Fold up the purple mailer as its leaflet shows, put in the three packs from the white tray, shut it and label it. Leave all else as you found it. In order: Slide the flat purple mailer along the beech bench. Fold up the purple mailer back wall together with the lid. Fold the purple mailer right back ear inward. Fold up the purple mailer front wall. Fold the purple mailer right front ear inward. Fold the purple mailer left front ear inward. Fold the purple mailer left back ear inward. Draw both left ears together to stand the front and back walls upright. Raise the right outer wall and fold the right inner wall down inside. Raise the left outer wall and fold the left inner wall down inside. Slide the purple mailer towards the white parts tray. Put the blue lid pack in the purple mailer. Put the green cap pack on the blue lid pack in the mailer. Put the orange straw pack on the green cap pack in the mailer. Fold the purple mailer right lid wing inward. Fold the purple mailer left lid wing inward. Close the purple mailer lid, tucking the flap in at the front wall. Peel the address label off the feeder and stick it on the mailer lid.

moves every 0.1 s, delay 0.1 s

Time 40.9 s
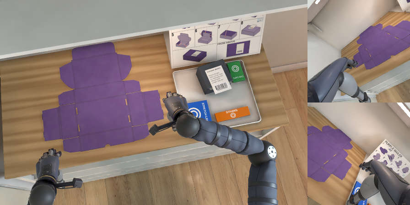C571 R517781333500600500475500597096t515488623i521606624m504606625r487607622l472604602e594768294 L418787283500600500525500403096t515512623i521394624m504394625r487393622l472396602e396786200

hold
R500497500 L500498500
R500491500e500491500 L500491500e500492500
R500483500e500483500 L500483500e500483500
R501476499e500478500 L500476500e500477501
R501474499e499477500 L501474499e500477502
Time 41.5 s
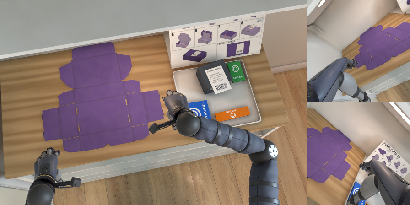C571 R517776333500600500475500597096t515488623i521606624m504606625r487607622l472604602e594765294 L417782283500600500525500403096t515512623i521394624m504394625r487393622l472396602e396782200

R500475500e499476500 L501475500e500477502
R500478500e500478500 L500478500e500478500
R500479500e500479500 L500479500e500479500
R500480500e500479500 L500479500e500479500
R500481500e500480500 L500481500e500480499
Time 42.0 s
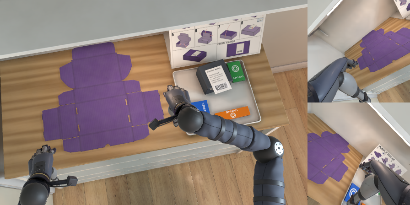C571 R517763333500600500475500597096t515488623i521606624m504606625r487607622l472604602e593753294 L418769283500600500525500403096t515512623i521394624m504394625r487393622l472396602e396770201

R500485500e502483499 L500486500e500482496
Re502490499 L500493500e500489497
hold
hold
L500499500
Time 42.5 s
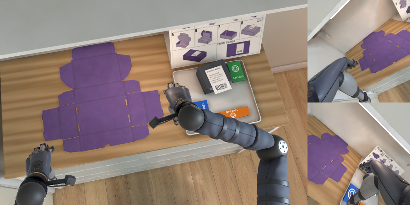C571 R517759333500600500475500597096t515488623i521606624m504606625r487607622l472604602e594746294 L418765283500600500525500403096t515512623i521394624m504394625r487393622l472396602e396763200

hold
hold
Le505510507
Le512522515
Le516527520
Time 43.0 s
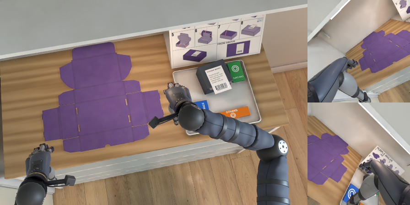C571 R517758333500600500475500597096t515488623i521606624m504606625r487607622l472604602e594746294 L418764282500600500525500403096t515512623i521394624m504394625r487393622l472396602e397765201

Le518526522
Le520525523
Le522523523
Le518516518
hold
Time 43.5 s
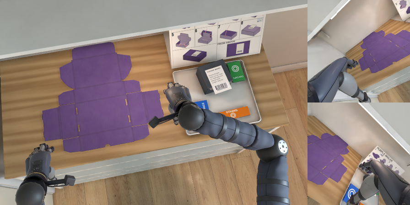C571 R517758333500600500475500597096t515488623i521606624m504606625r487607622l472604602e594746294 L418764283501600500525500403096t515512623i521394624m504394625r487393622l472396602e407778212

hold
hold
hold
Lm500502500
Li498500500m500519499r500511501l500502501
Li496500500m500544485r500542494l502524507
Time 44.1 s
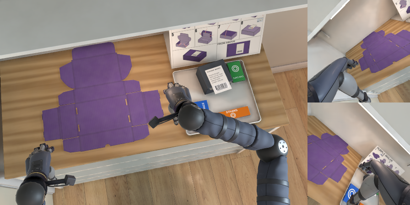C571 R517758333500600500475500597096t515488623i521606624m504606625r487607622l472604602e594746294 L418764283500600500525500403096t515512623i521394624m504395625r487393622l472396602e409780214

Li495500500m501556462r502564467l506554496
Li496500500m502543456r503553448l507562469
Lm502520467r502526452l504540454
Lm501505486l502514464
Lm501502493l501500484
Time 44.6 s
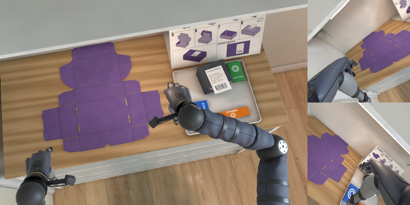C571 R517758333500600500475500597096t515488623i521606624m504606625r487607622l472604602e594746294 L418764283500600500525500403072t515512623i516395624m506456580r490460571l478462571e409780214

Lm500500495r500500498l501500497
Re495507500 Lr500499499l501500498
Re490518499 Ll500500498
Re486524498
Re484525497 Ll500500498
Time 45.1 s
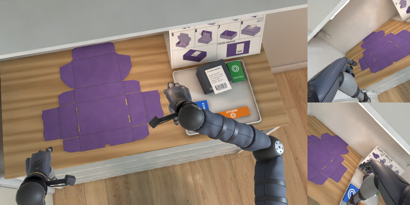C571 R517758333500600500475500597096t515488623i521606624m504606625r487607622l472604602e592749294 L418764283500600500525500403072t515512623i515395624m506456574r490460566l479461562e409780214

Re481522497
Re486516497
Ll500500499
hold
hold
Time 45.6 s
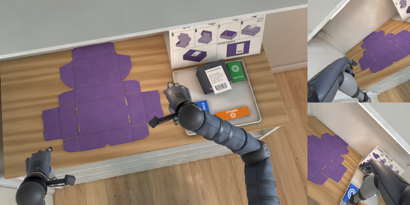C571 R517758333500600500475500597096t515488623i521606624m504606625r487607622l472604602e585758292 L418764283500600500525500403072t515512623i515395624m506456574r490460566l478461560e409780214

hold
Ri499500500m500490500r500497501
Ri497500500m500466493r500476499l501488505
Ri495500500m501445471r501442481l505457504
Ri495500500m502449457r502439455l507437481
Rm502471460r503460449l506449455
Rm501491478l502476457
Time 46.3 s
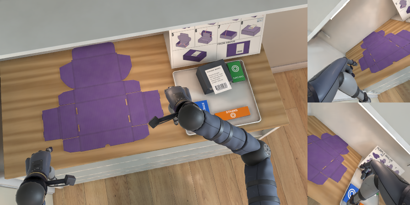C571 R517758333500600500475500597076t515488623i517605624m505553600r488552605l476563606e585758292 L418764283500600500525500403072t515512623i515395624m506456574r490460566l478461560e409780214

Rm501498492r501499487
Rm500500495l501500494
Rm500500496r500500496l501500496
hold
Rr500500498l500500498
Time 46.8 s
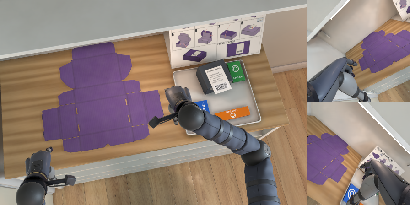C571 R517758333500600500475500597072t515488623i515605624m506544575r490540569l479538562e585758292 L418764283500600500525500403072t515512623i515395624m506456574r490460566l478461560e409780214

Rr500500499l500500499
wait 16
B500500502
B499500512
B497500529
R498499499 L499500498 B496500546
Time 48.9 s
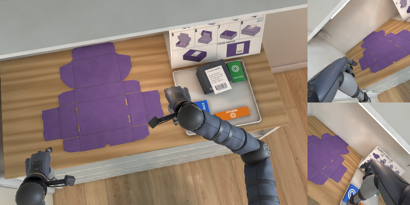C571 R515758333500600500474500597072t515488623i515605624m506544575r490540566l479539560e584758293 L417764281500600500526500404072t515512623i515395624m506456574r490460566l478461560e409780213

B495500559
L498500497 B494500566
R499500499 L499500499 B494500567
B494500561
B495500551
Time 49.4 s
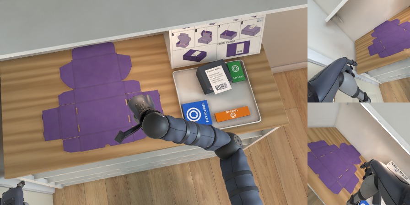C571 R484758323500600500454500589072t515488623i515605624m506544575r490540566l479539560e560758299 L399764252500600500546500411072t515512623i515395624m506456574r490460566l478461560e406780183

R502500501 B497500537
B499500520
L501500503 B502500500
R502501502 B510500481
B521499462
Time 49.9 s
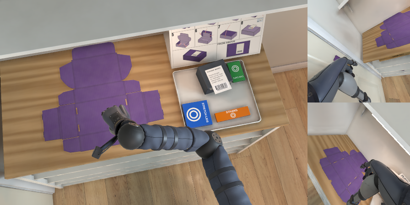C571 R468758315500600500444500583072t515488623i515605624m506544575r490540566l479539560e547758300 L392764235500600500556500417072t515512623i515395624m506456574r490460566l478461560e407780168

R501502504 L501501505 B531498447
R501503506 B537498437
B540498434
B540498435
B535498441
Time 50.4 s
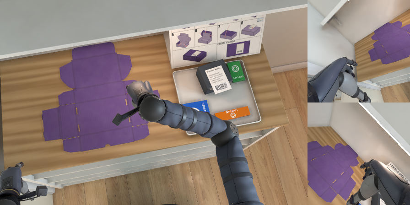C571 R489759340500600500461500592072t515488623i515605624m506544575r490540566l479539560e563758309 L398765276500600500539500408072t515512623i515395624m506456574r490460566l478461560e399780207

B528499453
B518499469
R499498496 B508500487
R497497496 L498498495
R498497496
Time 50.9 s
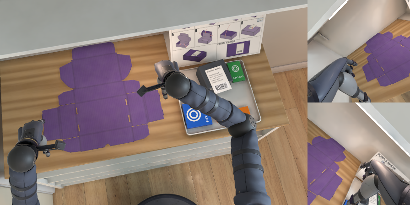C571 R508759357500600499475501597072t515488623i515605624m506544575r490540566l479539560e576758315 L408765307500600499525499403072t515512623i515395624m506456574r490460566l478461560e399780238

hold
hold
hold
hold
hold
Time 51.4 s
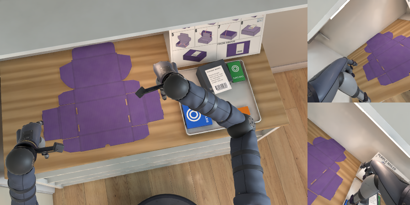C571 R507758356500600500475500597072t515488623i515605624m506544575r490540566l479539560e575758315 L408764305500600500525500403072t515512623i515395624m506456574r490460566l478461560e399780237

hold
R495515506504496502500t500505502i500490502 L495512516504498502500t500495501i500510501e494499488
R489531513508492504500t500512502i500483502 L490525533508496503500t500488501i500517501e490498479
R487538515509490504500t500511501i500484501 L486531539509495503500i500516501e496504484
R487537515509490505500t500512500i500489500 L486531539510495503500t500487500i500513500
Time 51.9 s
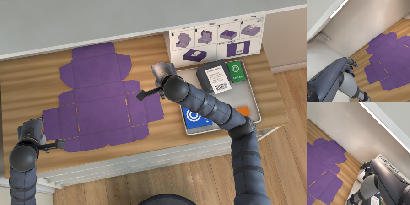C571 R504764358497600505470494595063t515492624i515596626m506544575r490540566l479539560e577763313 L405769312498600505528505404062t515507624i515404625m506456574r490460566l478461560e397779233

R487537515510491505500t500509500i500489500 L487531539510495504500t500487500
R488537514510491505500t500511500i500495500 L487531540510495504500t500486500i500506500
R487537514510490505500t500512500i500495500 L487531540510495504500t500494500i500505500
R488537515509490505500t500500499i500499500 L487531539510495504500t500496500i500505500
R488537516509491505500t500509500i501487499m500500498r500501498l500501499 L487531539510495504500t500497500
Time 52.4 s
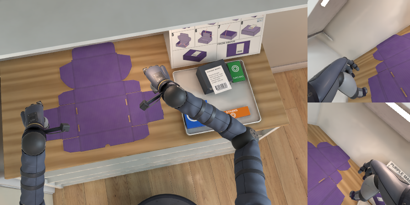C571 R497784367487597521455475586038t515510625i515582626m506544575r490540566l479539560e583776307 L398785333491597521535523409036t515488624i515418625m506456574r490460566l478461560e402786233

R488537516509492504500t500501500i500497500m500500499r500501500l500501500 L487531539510496504500
R489536518507493504500t500504500 L488533539509496503500i500504500r500500499
R490535521505494503500t500501500m500500501r500500501 L489534538507496503500t500490499i500511499m500500498r500500497l501499498
R492533524504497502500l500499500 L490535537505498502500t500497500i500503500m501500500r500500499l501499500
R493530523e488501501 L492534534503499501500t500501500i500496500m500500501r500500501
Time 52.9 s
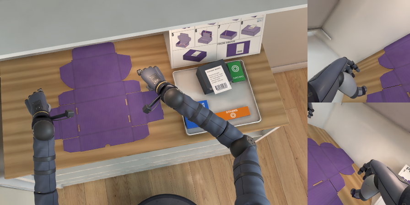C571 R491803377477592531445461574031t515514624i515577626m506544574r490541566l479540560e582784302 L391802354483593534540538417028t515484624i515425625m506456574r490460565l478461559e412792241

R496519514501499501500e492498502 L496522521502499501500l500500501
L499508508
R501498500 Lt500501500
R501498499
hold
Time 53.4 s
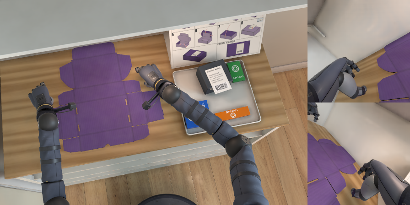C571 R489811383475591532444459572031t515515625i515578626m506544574r490541566l478539560e579784302 L389811364482591536541541418031t515485624i515422625m506456575r490460566l478461560e416792247

hold
hold
R499500500 L500500500
hold
hold
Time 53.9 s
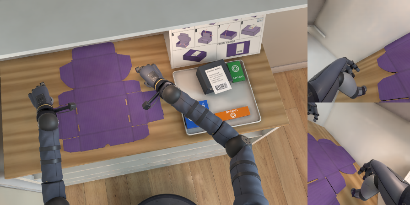C571 R489812383475591533444459572031t515515625i515578626m506544574r490541566l478539560e579784302 L389811364482591537541541418031t515485624i515422625m506456575r490460566l478461560e416792247

hold
hold
R501509500 L500509500
R501518501 L500518500
R501523501 L500523501
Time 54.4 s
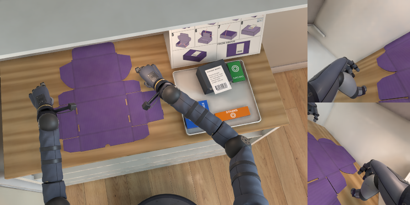C571 R489814383475591533444459572031t515515625i515578626m506544574r490541566l478539560e578785302 L389814364482591537541541418031t515485624i515422625m506456575r490460566l478461560e417792247

R500520501 L500521501
R500518500 L501518500
R500515500 L501515499
R500509500 L500509500
hold
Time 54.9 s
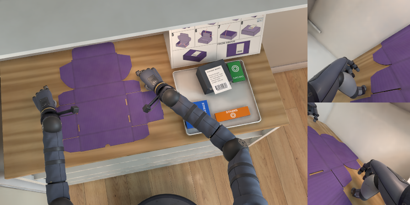C571 R489822384475591533444459572029t515517624i515578626m506544574r490541566l478539560e577787300 L389822364482591537540541419028t515482624i515422625m506456575r490460566l478461560e419794247

Rt500497500 L499507502
Rt501496500 Lt500504501
R499507500 L500507500
R499504492t501495501 L507504494t500505501
R499501484 L514501486t500506501
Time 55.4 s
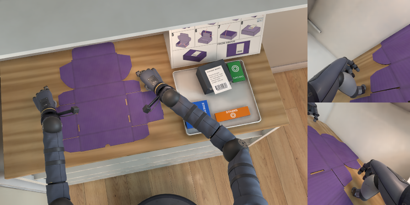C571 R489822383475591533444459572027t514518624i515578626m506544574r490541566l478539560e576788300 L390822363482591537541541418027t515481624i515422625m506456575r490460566l478461560e419795247

R503500480t502493501 L516500481t501508501
R508500479t502493501 L514500479t501509501
R514501476 L514501476
R517502472t501494500 L516502473e498512473
R519502468t500495500 L519503468t500506500e498512470
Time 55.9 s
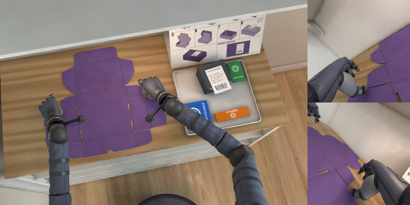C571 R492822372475591533444459572030t516516625i515578626m506544574r490541566l478539560e583793295 L397822353482591537541541419030t515484625i515422625m506456575r490460566l478461560e420801237

R520502465 L521503465t500506500
R521502464e530506481 L521503464
R521502465 L521503465t500506500
R520503467 L519503467
R518503470 L518503469
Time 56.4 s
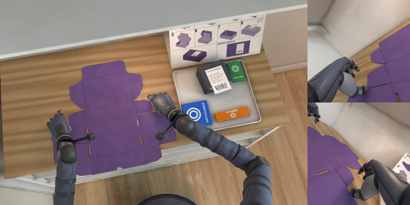C571 R503822354475591533445459572031t516515624i515578626m506544574r490541566l478539560e598797285 L408822335482591537541542419031t515485625i515422625m506456575r490460566l478461560e420807221

R515503474t499496500 L515503474t500506500
R512502480 L511502480
R509500492 L504500491
R506495503 L497496501
R502484508 L495485507
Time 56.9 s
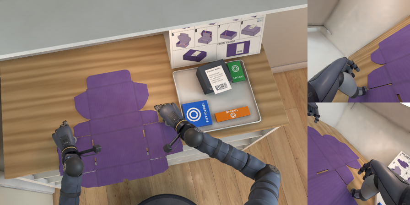C571 R509821345475591533444459572033t515513624i515578626m506544574r490541566l478539560e607798278 L413821326482591537541541418034t515488625i515422625m506456575r490460566l478461560e422809210

R498473507t500501500 L498473507t500499500
R491467501t500503500 L508466504t500496500
R486467495t500504500 L516467501t500495500e498497517
R489479495 L513479500e499498512
R495493498 Le499499505
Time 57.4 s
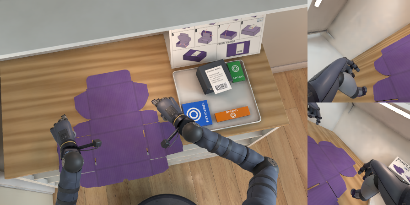C571 R505807346475591533444459572032t515514625i515578626m506544574r490541566l478539560e604795284 L416807328482591537541541418032t515486625i515422625m506456575r490460566l478461560e420807217

R499499500
hold
L500500500
hold
B496500500
B483500500
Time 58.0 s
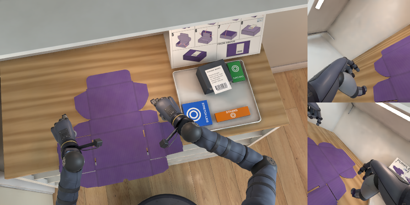C571 R505806346475591533444459572031t515515625i515578626m506544574r490541566l478539560e603795285 L416807328482591537541541418031t515485625i515422625m506456575r490460566l478461560e419807219

B469500500
B463500501
B469500501
B484500501
hold
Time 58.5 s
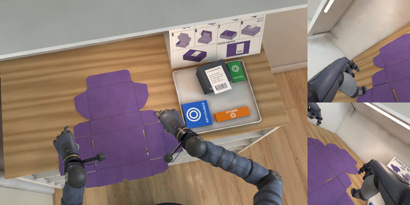C571 R509806332475591533445459572031t515515625i515578626m506544574r490541566l478539560e607795272 L420806314482591537540542419031t515485625i515422625m506456575r490460566l478461560e423807205

hold
hold
hold
hold
hold
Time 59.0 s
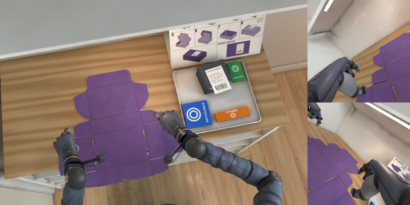C571 R509806332475591533444459572031t515515625i515578626m506544574r490541566l478539560e607795271 L420807314482591537541541418031t515485625i515422625m506456575r490460566l478461560e423807205

hold
Le505503501
Le517509502
Le527514504
Le531515505
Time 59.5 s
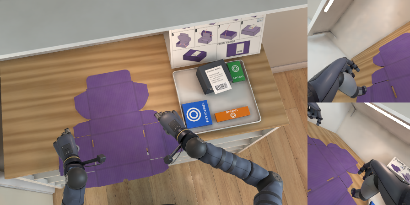C571 R509806332475591533444459572031t515515625i515578626m506544574r490541566l478539560e607795271 L420807314482591537541541418031t515485625i515422625m506456575r490460566l478461560e426808205

Le531513506
hold
hold
Le503501501
hold
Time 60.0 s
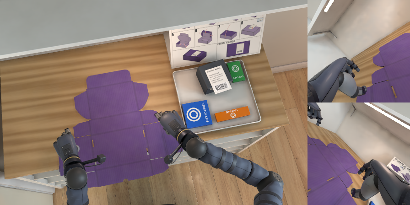C571 R509807332475591533444459572031t515515625i515578626m506544574r490541566l478539560e607795271 L420807314482591537541541418031t515485625i515422625m506456575r490460566l478461560e437813207

hold
R500501508496500506500t500501500i500498500 L510502494499507501500t500499500i500501501
R501502515492501511500t500505500i500495500 L520504488498514502500t500496500i500505501
R502503519490502514500 L524505485497517503500i500505500
R501504519490502514500t500505500i500495500 L524505485497518502500t500495500i500506500
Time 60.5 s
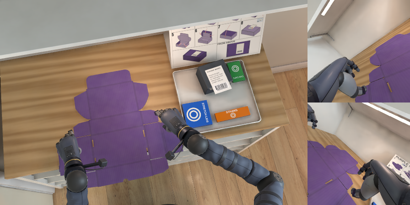C571 R508807335468591527448459575029t515516625i515576626m506544574r490541566l478539560e608795271 L424808312484591537532540414030t515484625i515423626m506456575r490460566l478461560e436813203

R501504519490501514500t500504500i500496500 L524506486497518502500t500496500i500505500
R501503518490501514500t500503499i500496499 L524506486498518502500t500495500
R501504518490501514500t501514497i501486497m500500498r500500498l500501498 L524505486498517502500t500495499i500505499m500500499r500500499
R501504518490502514500t500503499i500496499m500499500r499500500l501500500 L524505485497517502500t501488498i501512497m500500497r500500497l501500498
R501504519491502515500t501509498i501491498m500500498r500500498l501501499 L523505486497518502500t500499500i499500500m500500499r501500500l501500500
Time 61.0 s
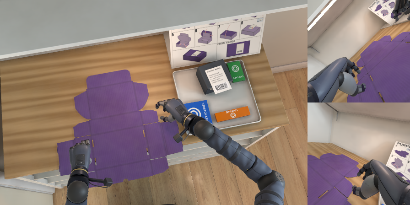C571 R508809344446583512460462584017t515524624i516568625m506544574r490541566l478539559e608794272 L437810304491593537501537407019t515477625i516430626m506456575r490460566l478461560e427810193

R501504519491502514500t499494502i499507502m500500501r500500501l500500501 L523506486497518502500m500500501r500500501
R501505518490501514500 L523506486497517502500t499505501l500500501
R500505518490501514500 L524505486497517502500
R501505518490502514500 L524505486497517502500
R500504518490502514500 L524505487497518502500
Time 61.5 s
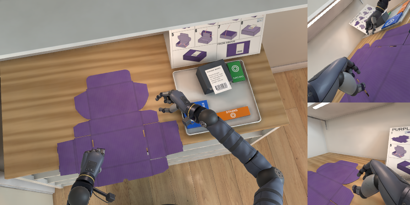C571 R508811354426567500472469591017t515524625i515569626m506544574r490540566l478539559e606791275 L450813296498594533469531410018t515476625i515430626m506456574r490460566l479461560e419805189

R500504518490502514500 L524505487498518502500
R500505518490501514500 L524505486498517502500
R500506517490501514500 L524505486497517502500
R500505518490502514500 L524505486497517503500
R500505518490502514500 L523505486497518503500
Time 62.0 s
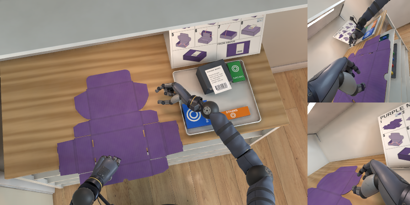C571 R507812363411545491481481596019t515523625i515570626m506544574r490540566l478539559e597795277 L463816289504596528441525423018t515476625i515430626m506456574r490460566l479461560e413800190

R499504516491501513500 L522505487497517502500
R499503509494501508500 L514503492498510501500
R500501503498501503500
hold
hold
